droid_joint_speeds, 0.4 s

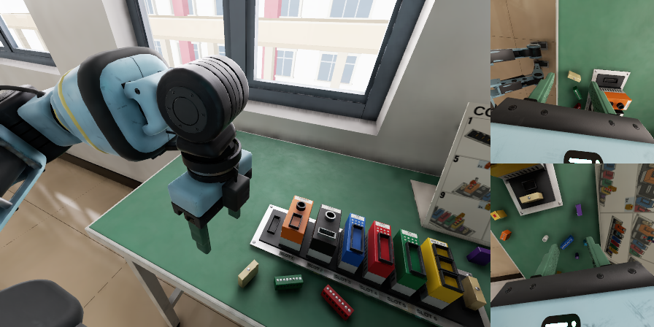R joints 128 46 -83 73 -89 102 -63, 610 -356 139, -1 1 -100, 100 0 -1, 53. L joints 129 42 -75 126 105 -103 -13, 392 161 155, 0 1 -100, 99 -15 0, 66. Torso joints 322. Base. Camera 220 37 437, 73 34 -60, 42 -91 0

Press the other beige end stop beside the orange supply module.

[0.02, -0.01, 0.00, -0.02, -0.01, 0.02, -0.01, 0.52, -0.10, -0.23, -0.12, -0.09, -0.19, 0.11, -0.41, 0.40, -0.006, 0.000, 0.000, 0.000]
